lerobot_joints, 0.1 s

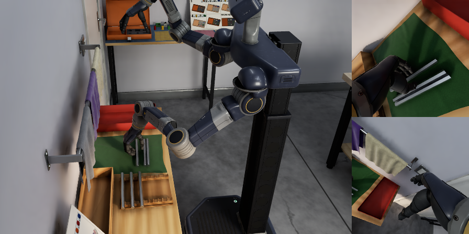R joints 53 99 -31 81 70 -116 18, 484 -342 492, 0 0 -100, 100 0 0, 96, tips 15 -12 123, 21 106 124, 4 106 125, -13 107 122, -28 104 102. L joints 7 60 -81 70 43 -79 62, 502 -30 24, -33 1 -94, -94 2 33, 27, tips 15 -26 125, 21 -68 126, 4 -68 126, -13 -68 121, -28 -69 110. Torso joints 594. Base. Camera 492 1303 1057, -11 -83 -54, -99 12 1
{"right_j1.pos": 53.4, "right_j2.pos": 98.7, "right_j3.pos": -31.0, "right_j4.pos": 80.9, "right_j5.pos": 70.1, "right_j6.pos": -115.5, "right_j7.pos": 18.0, "right_grip.pos": 100, "right_thumb_x.pos": 15.0, "right_thumb_y.pos": -11.9, "right_thumb_z.pos": 123.1, "right_index_x.pos": 21.1, "right_index_y.pos": 105.6, "right_index_z.pos": 124.2, "right_middle_x.pos": 3.9, "right_middle_y.pos": 106.2, "right_middle_z.pos": 125.3, "right_ring_x.pos": -12.5, "right_ring_y.pos": 106.7, "right_ring_z.pos": 121.6, "right_little_x.pos": -28.2, "right_little_y.pos": 104.3, "right_little_z.pos": 102.2, "left_j1.pos": 6.7, "left_j2.pos": 60.0, "left_j3.pos": -81.2, "left_j4.pos": 70.1, "left_j5.pos": 43.3, "left_j6.pos": -78.7, "left_j7.pos": 62.5, "left_grip.pos": 28, "left_thumb_x.pos": 14.8, "left_thumb_y.pos": -26.2, "left_thumb_z.pos": 124.5, "left_index_x.pos": 20.8, "left_index_y.pos": -67.7, "left_index_z.pos": 125.6, "left_middle_x.pos": 3.8, "left_middle_y.pos": -67.9, "left_middle_z.pos": 125.8, "left_ring_x.pos": -12.7, "left_ring_y.pos": -67.8, "left_ring_z.pos": 121.4, "left_little_x.pos": -28.0, "left_little_y.pos": -69.5, "left_little_z.pos": 109.5, "t1.pos": 593.8, "forward.pos": 0.0, "left.pos": 0.0, "turn_left.pos": 0.0}

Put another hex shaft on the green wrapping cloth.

{"right_j1.pos": 53.4, "right_j2.pos": 98.8, "right_j3.pos": -30.9, "right_j4.pos": 80.8, "right_j5.pos": 70.1, "right_j6.pos": -115.6, "right_j7.pos": 18.0, "right_grip.pos": 100, "right_thumb_x.pos": 14.9, "right_thumb_y.pos": -11.9, "right_thumb_z.pos": 123.1, "right_index_x.pos": 21.1, "right_index_y.pos": 105.6, "right_index_z.pos": 124.3, "right_middle_x.pos": 3.9, "right_middle_y.pos": 106.2, "right_middle_z.pos": 125.3, "right_ring_x.pos": -12.6, "right_ring_y.pos": 106.7, "right_ring_z.pos": 121.6, "right_little_x.pos": -28.2, "right_little_y.pos": 104.3, "right_little_z.pos": 102.2, "left_j1.pos": 7.0, "left_j2.pos": 60.6, "left_j3.pos": -82.6, "left_j4.pos": 71.2, "left_j5.pos": 44.1, "left_j6.pos": -79.3, "left_j7.pos": 63.8, "left_grip.pos": 28, "left_thumb_x.pos": 14.9, "left_thumb_y.pos": -25.7, "left_thumb_z.pos": 124.5, "left_index_x.pos": 20.8, "left_index_y.pos": -67.6, "left_index_z.pos": 125.6, "left_middle_x.pos": 3.9, "left_middle_y.pos": -67.9, "left_middle_z.pos": 125.7, "left_ring_x.pos": -12.9, "left_ring_y.pos": -67.6, "left_ring_z.pos": 121.4, "left_little_x.pos": -28.0, "left_little_y.pos": -69.0, "left_little_z.pos": 109.5, "t1.pos": 593.3, "forward.pos": -0.2, "left.pos": 0.2, "turn_left.pos": 0.0}
